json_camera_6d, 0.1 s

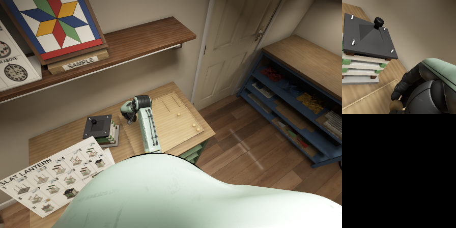R -246 29 895, 1 55 84, -83 -46 31, 16, tips 20 40 149, 31 75 150, 9 74 150, -13 51 68. Base. Camera 936, 0 -55 -83
{"arm": {"position": [-0.246, 0.029, 0.895], "rotation": [-0.557, 0.699, -0.449, -0.830, -0.461, 0.313], "gripper": 0.016, "thumb": [0.020, 0.040, 0.149], "index": [0.031, 0.075, 0.150], "middle": [0.009, 0.074, 0.150], "ring": [-0.013, 0.051, 0.068]}, "base": [0.000, 0.000, 0.000]}

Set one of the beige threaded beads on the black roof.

{"arm": {"position": [-0.296, 0.016, 0.885], "rotation": [-0.428, 0.757, -0.493, -0.904, -0.358, 0.235], "gripper": 0.001, "thumb": [0.021, 0.047, 0.147], "index": [0.030, 0.073, 0.150], "middle": [0.008, 0.070, 0.149], "ring": [-0.013, 0.051, 0.068]}, "base": [0.000, 0.000, 0.000]}
